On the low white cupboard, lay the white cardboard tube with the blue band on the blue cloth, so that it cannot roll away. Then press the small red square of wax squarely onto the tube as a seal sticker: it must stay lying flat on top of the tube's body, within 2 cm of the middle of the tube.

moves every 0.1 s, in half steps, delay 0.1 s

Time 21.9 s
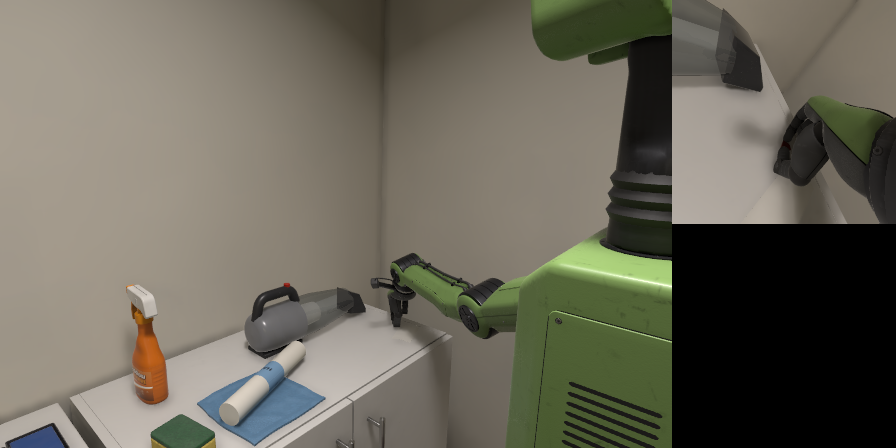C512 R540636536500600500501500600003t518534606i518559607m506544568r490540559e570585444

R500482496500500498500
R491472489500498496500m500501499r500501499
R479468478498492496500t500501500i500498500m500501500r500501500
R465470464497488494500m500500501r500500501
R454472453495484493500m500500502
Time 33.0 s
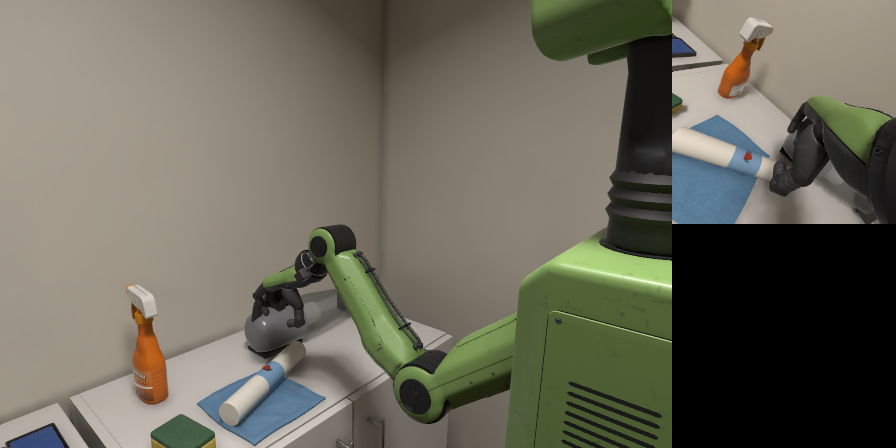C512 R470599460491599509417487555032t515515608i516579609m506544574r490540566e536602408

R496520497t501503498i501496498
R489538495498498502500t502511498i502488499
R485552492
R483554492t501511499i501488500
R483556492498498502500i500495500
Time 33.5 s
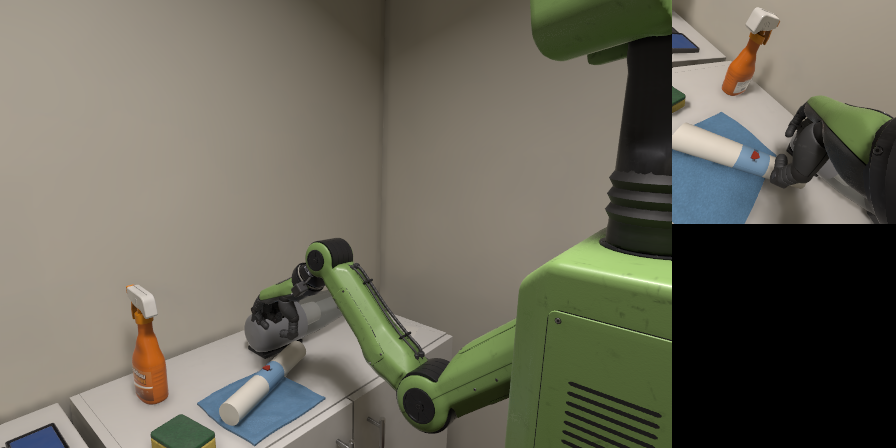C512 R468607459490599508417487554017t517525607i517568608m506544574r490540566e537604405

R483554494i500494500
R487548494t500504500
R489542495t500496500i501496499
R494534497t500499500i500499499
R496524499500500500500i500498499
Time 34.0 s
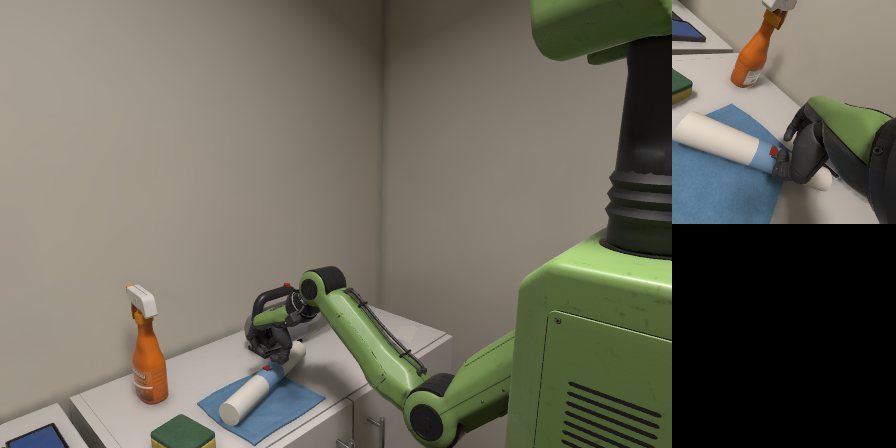C512 R464619458489599507417487554008t517529606i518561608m506544574r490540566e539608401

R498514498t500504499i500496499m500500499r500500499
Rt500502500i500499500m501500500r500501500
Rt500503499i500498499m500500499r500500499
Rt500502501i500502501m500500501r500500501
Rt500503501i500496501
Rt500504501
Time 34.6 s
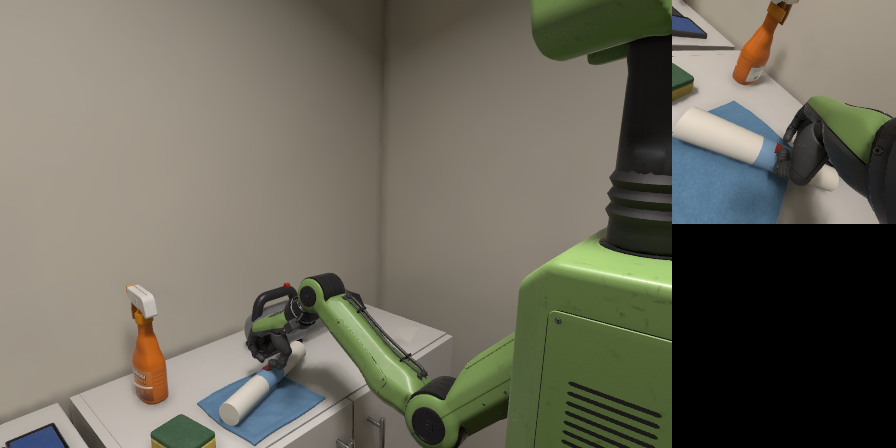C512 R464622457489599507417487554004t517533606i518560608m506544574r490540566e540609400

Rt500504500i500495500
Ri501494499
Rt500503499
hold
Rt500502500
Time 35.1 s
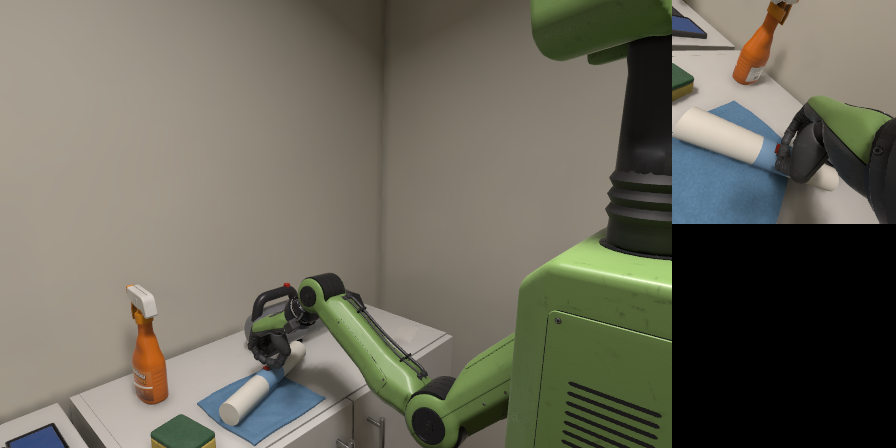C512 R464622457489599507417487554000t517538606i519552608m506544574r490540566e540609400

R500504500t500503500i500499500
R500510500t500504500
R500514500t500500499
R500512500t501502498i501497498m500500499r500500498
R500512500t501503498i501495498m500500497r500500497
R500516500t501507497i501493497r500500497
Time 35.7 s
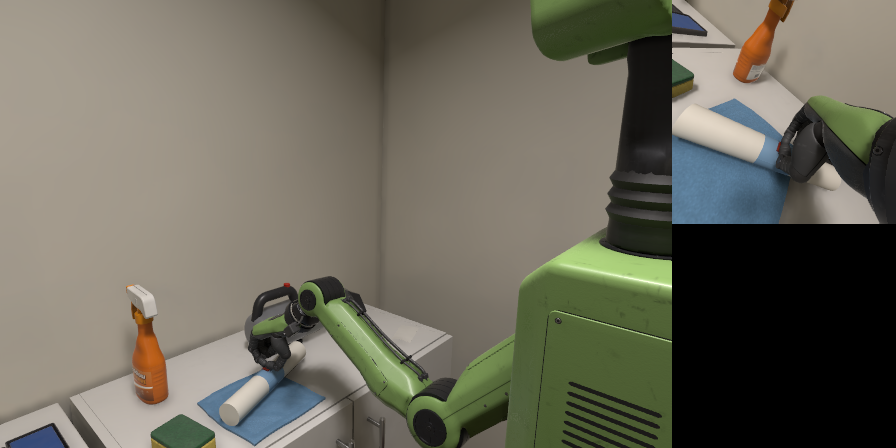C512 R464623458489599507417487554000t517539606i519552608m506544574r490540566e540609400

R500518498t501508496i501492496m500500497r500500497
R500520498i501493496m500500497r500500497
R500522500m500500497r500500497
Rm500500497r500500497
Rm500500497r500501497
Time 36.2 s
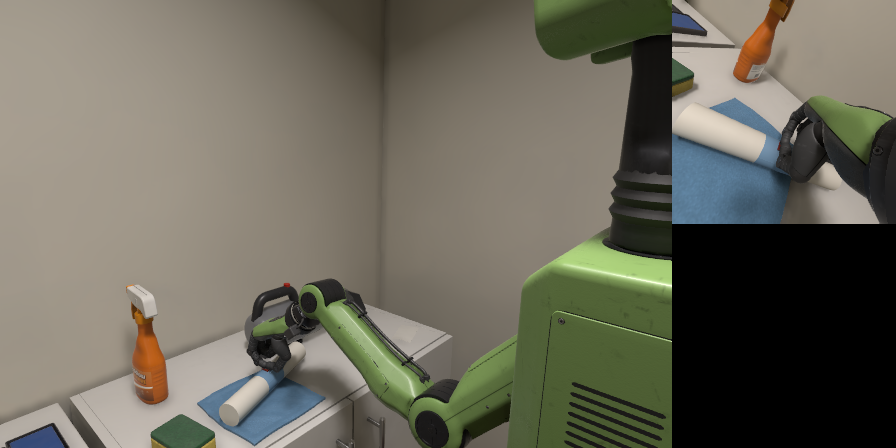C512 R464624457488599508417486554000t517541605i521550606m506544569r490540561e541610400

Rm500500497r500501497
R500518500m500500497
R500512500m500500497r500501498
R500508500m500501498
R500504500r500501499
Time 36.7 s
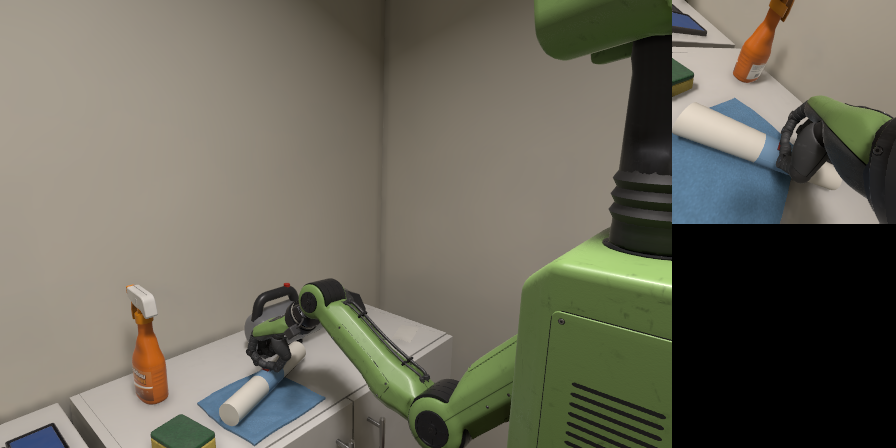C512 R464624457488599508417486554000t517541605i521550606m506544564r490542557e541610400

R500498500t501507497m500501499
R500494500
R500492500
R500486500
R500482500r500501500
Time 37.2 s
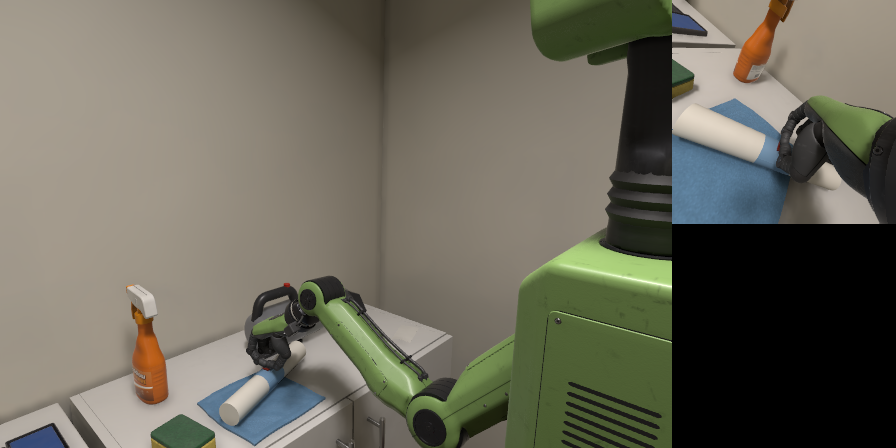C512 R464623457489599507417487554000t517541605i521550607m506545563r490543556e540609400

R500486500
hold
hold
R500484500
R502466500t500499500i498501499m500499503r500499502
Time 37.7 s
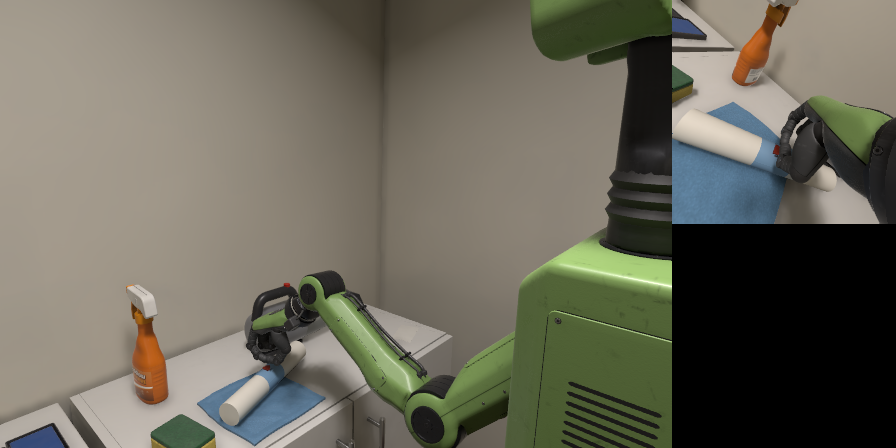C512 R464620458489599507417487554000t517541605i521550607m506545563r490544556e540608401

R506446503t498486504i497516503m500498507r500497506
R515438506t498475503i496528503m500500508r500498506
R521434509502502498500t498477502i496526502m500501507r500498507
R524436511502502498500t500486500m500500505r500499505
R519448510502502498500t500495499
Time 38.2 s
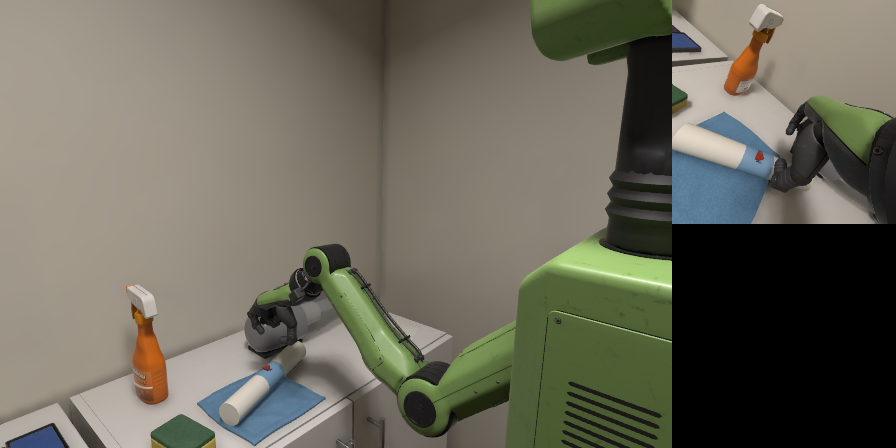C512 R467606459490599508417487554029t515517609i516577610m506544572r490540564e537605404

R515460506i500501499
R508478503m500500501
R504490501500500500500
hold
R500502500500500500500
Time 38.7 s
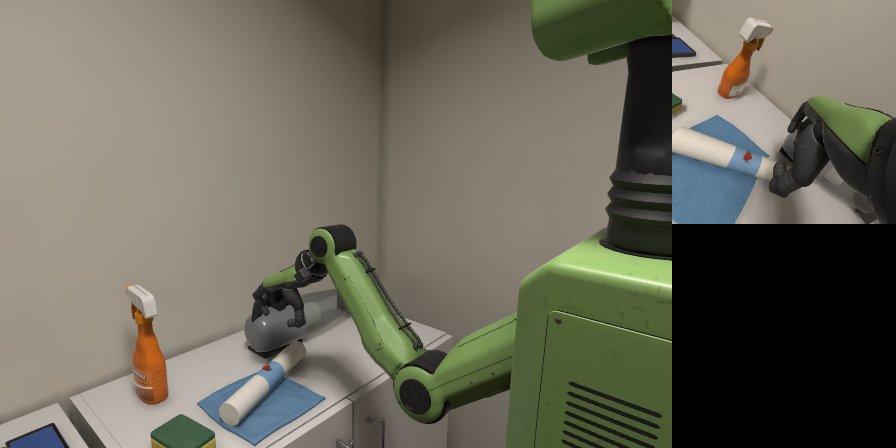C512 R470599460491599509417487555032t515514608i516580609m506543574r490540566e536602408

hold
hold
hold
hold
hold
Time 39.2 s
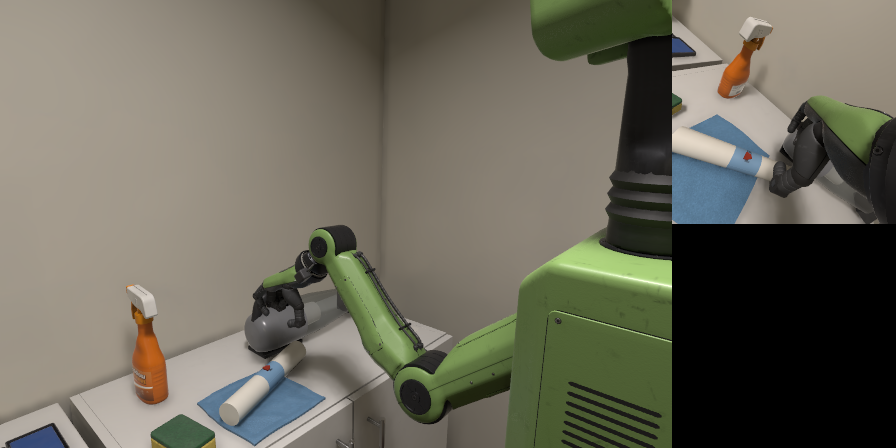C512 R470599460491599509417487555032t515514608i516580609m506544574r490540566e536602408

hold
hold
hold
hold
hold
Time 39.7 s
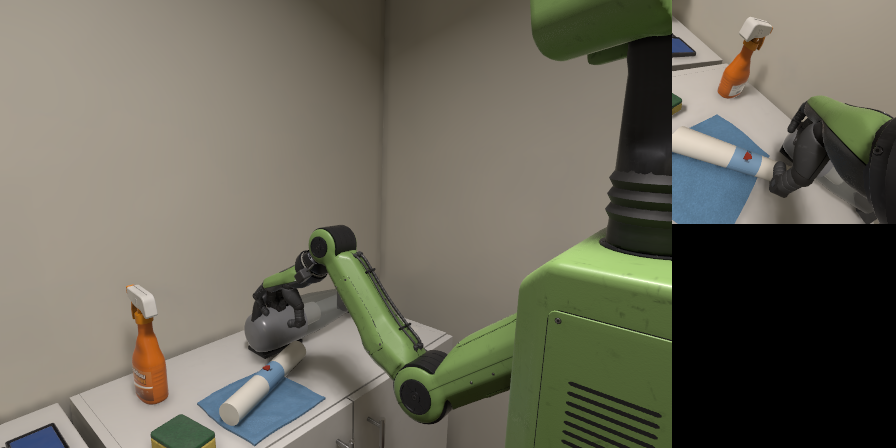C512 R470599460491599509417487555032t515514608i516580609m506544574r490540566e536602408

done
